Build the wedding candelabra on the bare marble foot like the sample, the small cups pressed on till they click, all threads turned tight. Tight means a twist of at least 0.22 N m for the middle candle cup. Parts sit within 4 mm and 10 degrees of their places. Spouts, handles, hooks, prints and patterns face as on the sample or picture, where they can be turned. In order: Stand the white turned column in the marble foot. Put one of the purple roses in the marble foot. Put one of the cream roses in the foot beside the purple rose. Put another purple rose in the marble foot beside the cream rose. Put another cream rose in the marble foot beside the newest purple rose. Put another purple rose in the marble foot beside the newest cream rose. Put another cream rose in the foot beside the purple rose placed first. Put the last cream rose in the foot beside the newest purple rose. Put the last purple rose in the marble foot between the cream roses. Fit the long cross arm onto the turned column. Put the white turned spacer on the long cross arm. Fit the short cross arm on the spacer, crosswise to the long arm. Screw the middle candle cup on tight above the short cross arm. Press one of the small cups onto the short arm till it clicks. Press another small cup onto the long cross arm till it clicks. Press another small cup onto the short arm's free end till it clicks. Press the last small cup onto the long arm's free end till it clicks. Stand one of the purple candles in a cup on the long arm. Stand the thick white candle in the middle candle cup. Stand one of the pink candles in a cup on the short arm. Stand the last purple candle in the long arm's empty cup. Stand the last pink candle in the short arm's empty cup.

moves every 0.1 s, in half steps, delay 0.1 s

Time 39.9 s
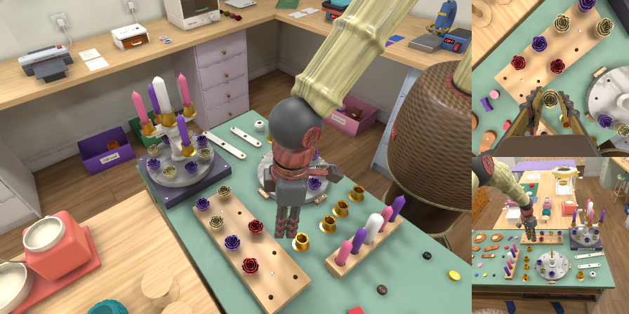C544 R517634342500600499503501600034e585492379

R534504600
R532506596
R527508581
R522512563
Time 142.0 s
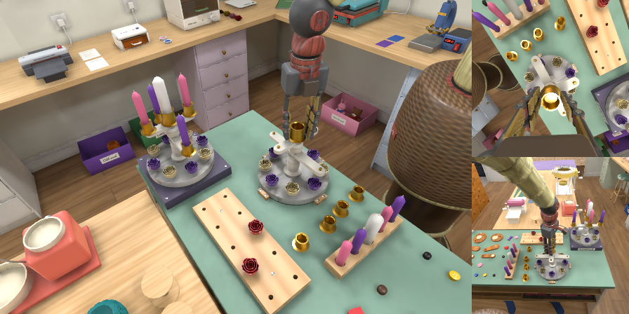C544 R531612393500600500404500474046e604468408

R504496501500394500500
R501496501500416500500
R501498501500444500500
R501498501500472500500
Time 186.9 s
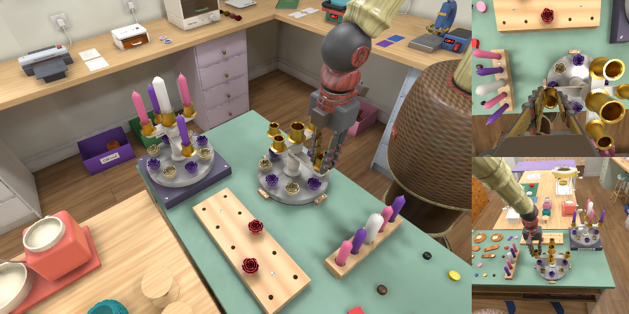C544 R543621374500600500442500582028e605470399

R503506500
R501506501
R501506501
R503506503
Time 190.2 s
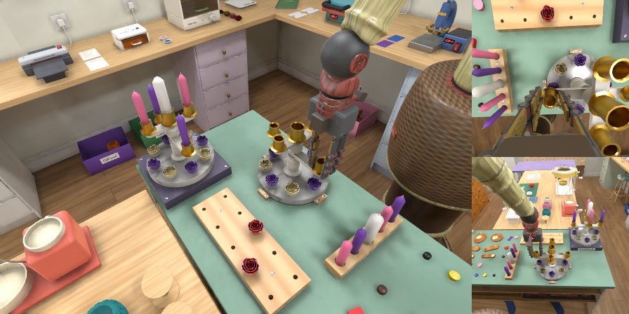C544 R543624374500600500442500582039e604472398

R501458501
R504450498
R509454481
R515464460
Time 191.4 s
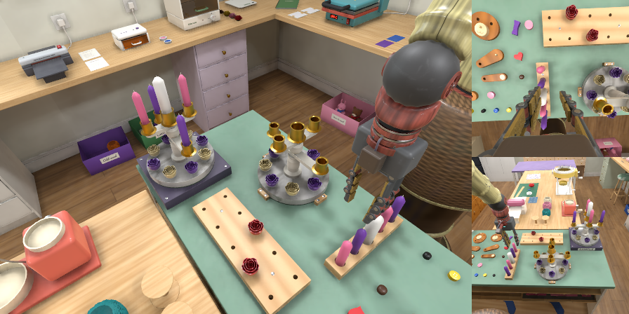C544 R555615335500600501442499582043e613470383

R510568477
R504572496
R503564503
R502550504
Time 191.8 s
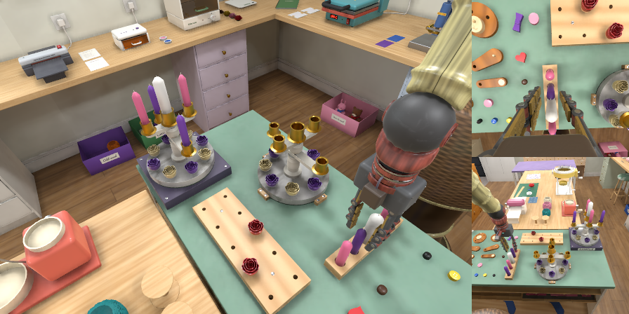C544 R556630330500600500442500582043e607478375

R503534503
R501518501
R501506501
R503500503
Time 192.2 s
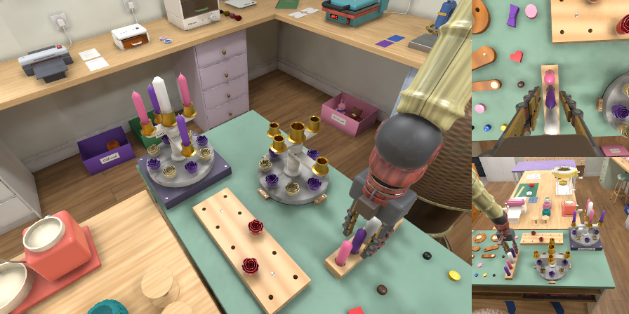C544 R556637331500600500442500582043e604483372

hold
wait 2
R501498501500500500469
hold
hold
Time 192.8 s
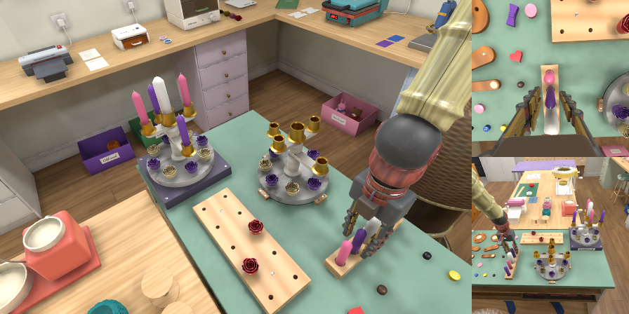C544 R556638331500600500442500582043e604484372

hold
hold
hold
hold
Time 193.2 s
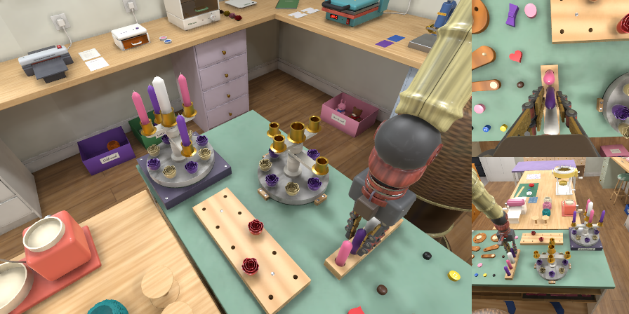C544 R556638331500600500442500582023e604484372

hold
R501486501
R501472501500500500492
R503456503
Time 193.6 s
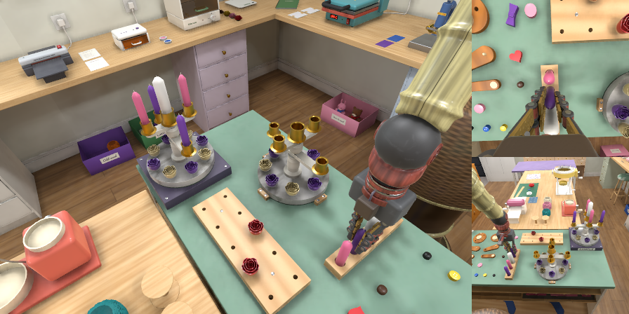C544 R556637331500600500442500582018e604483372

R502448504
R493442510
R484440521
R472432537
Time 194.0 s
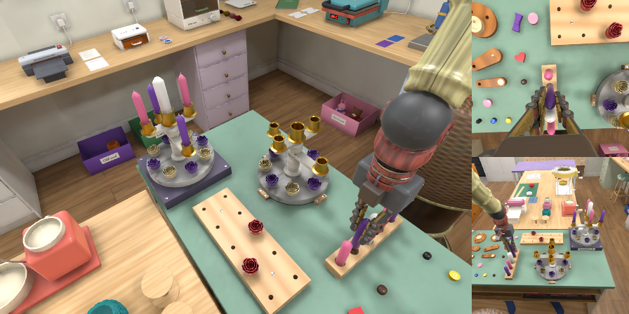C544 R556627332500600500442500582018e608477376

R466424550
R462418557
R461422562
R460426566
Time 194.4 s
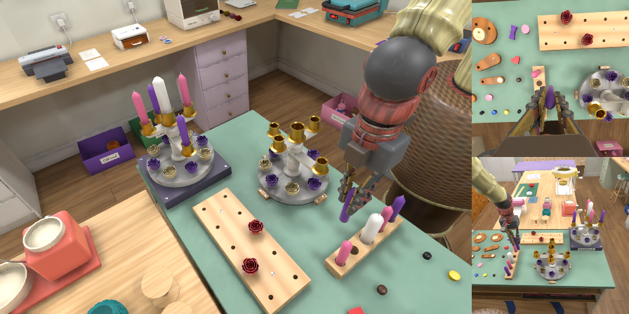C544 R548612341500600499442501582018e611469386

R457430569
R459434573
R459438576
R460444580
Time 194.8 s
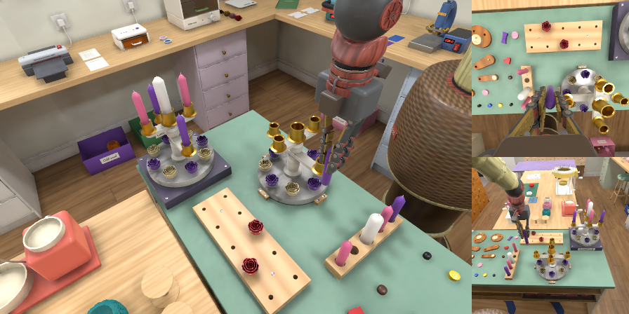C544 R539597356500600499442501582018e613464396

R459448584
R461456588
R462464593
R463474595
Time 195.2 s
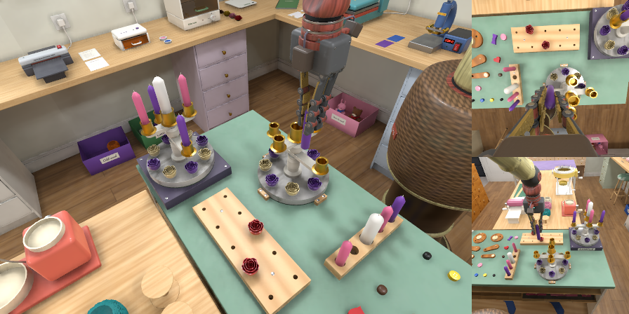C544 R529587373500600499442501582018e613461404

R466484598
R470498599
R474514598
R479534589
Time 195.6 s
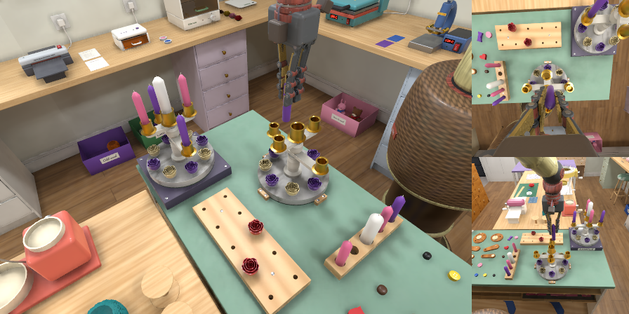C544 R521583394501600499442501582018e611461411

R483550576
R490560553
R497558530
R502544510
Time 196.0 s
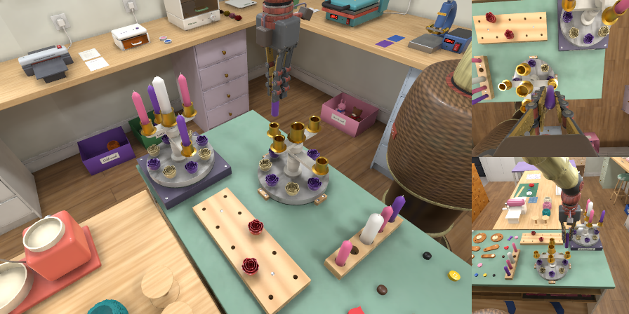C544 R517594411501600499442501582018e604465417

R504526501
R504510501
hold
hold
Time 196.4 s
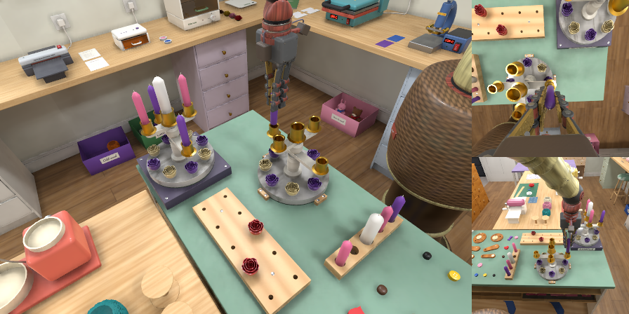C544 R517601412500600500442500582018e601467417

hold
hold
R503498500
R504504501
R506514503
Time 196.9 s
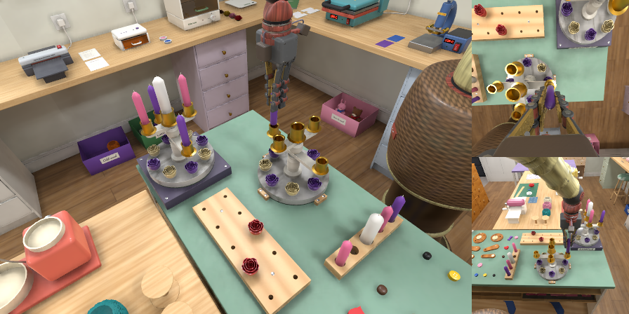C544 R517601412500600500442501582018e601467417

R504522501
R501526501
R501526501
R503524500
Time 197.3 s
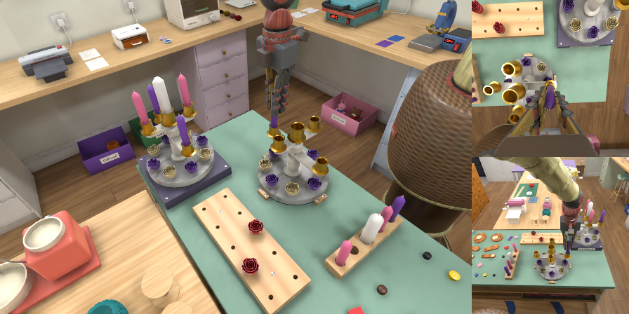C544 R517605412501600500442501582018e599469417

R503520500
hold
hold
R501506501500500503511
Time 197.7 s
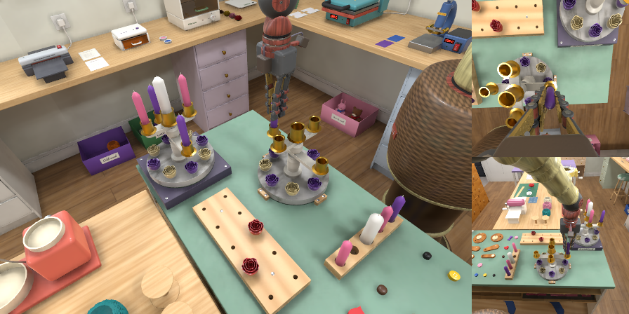C544 R517608412501600500442501582018e597471417

hold
hold
hold
hold
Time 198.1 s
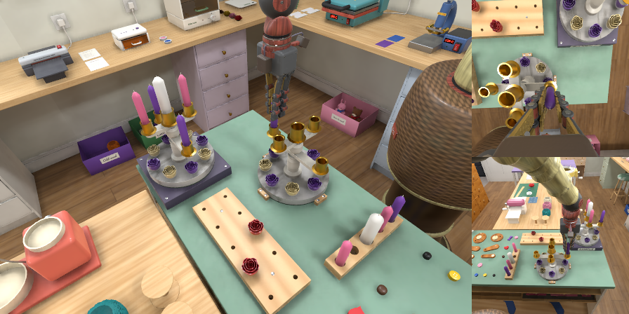C544 R517608412500600500442500582019e597471417

R504500501
hold
R507492501500500500500
hold
